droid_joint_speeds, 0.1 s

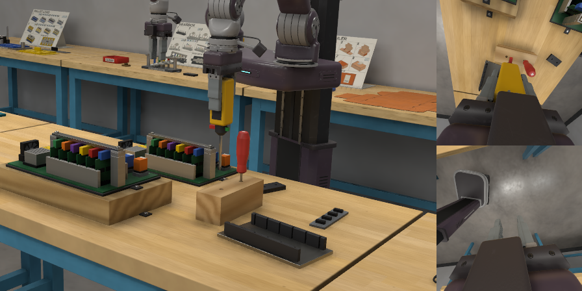R joints 72 -1 38 108 0 35 -93, 154 -477 1131, 0 0 -100, 34 -94 0, 34. L joints 29 33 18 77 0 52 -95, 467 415 1134, -1 -1 -100, -91 -41 1, 46. Torso joints 869. Base. Camera 1321 1680 1415, -54 -81 -24, -83 55 4

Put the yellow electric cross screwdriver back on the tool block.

[0.00, -0.01, 0.00, 0.00, 0.00, 0.00, 0.00, 0.64, 0.06, 0.10, -0.04, -0.11, 0.00, 0.06, -0.19, 0.62, 0.000, 0.000, 0.000, 0.00]
